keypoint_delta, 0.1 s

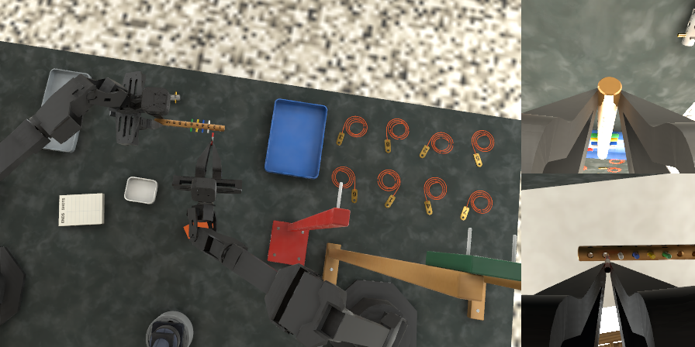R -110 861 199, 5 10 99, -100 -6 6, 3. L -226 848 255, 41 91 -1, 7 -2 100, 13. Camera 965, 0 99 16, 100 0 0

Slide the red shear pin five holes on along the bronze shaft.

R497497494496501501505501500 L500500500499500496500500505
